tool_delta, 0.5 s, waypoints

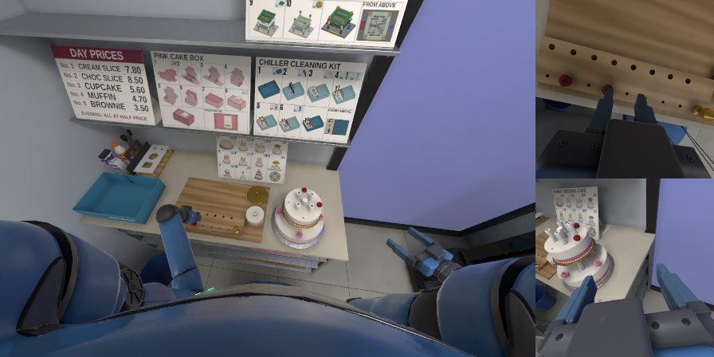R 483 649 197, -36 40 84, 92 0 40, 94. L -354 814 344, 3 94 34, 100 0 -9, 35. Base. Camera 940, 0 82 58, 100 0 0

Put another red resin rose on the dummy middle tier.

R500500500 L480466544501500498500 B500500500
